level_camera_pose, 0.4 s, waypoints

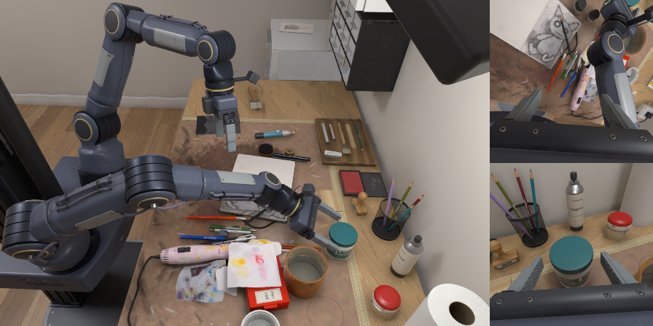R 239 746 532, 84 47 -25, -29 0 -96, 92. L -50 540 665, 6 96 -27, 33 -27 -90, 94. Camera 830, 0 68 73, 100 0 0
R560687383584547475471500404092 L488635416506596473533473410094

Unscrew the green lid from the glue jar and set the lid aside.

R566697381586544475471501404052
